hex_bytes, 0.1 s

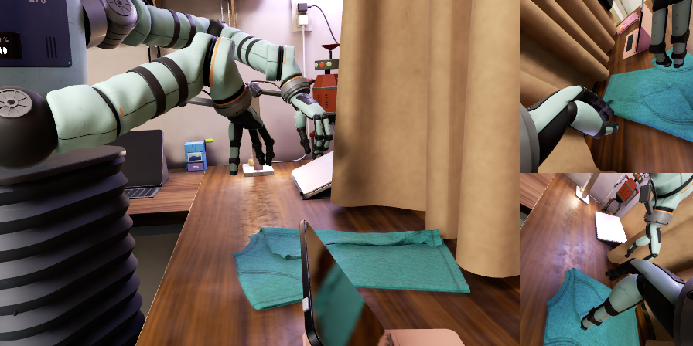R -27 145 759, 0 100 0, 57 0 82, 79, tips 13 -7 104, 18 85 106, 3 86 105. L 99 144 877, 1 100 0, -65 0 76, 13, tips 13 -27 105, 18 -52 105, 3 -51 106. Base. Camera 1074, -1 21 98, 100 6 0

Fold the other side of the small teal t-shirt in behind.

7FD7FC8A380080E7FF03C8008008008008008008008008008057FD8A67EF804800D9B800800800800800800800800800800800800
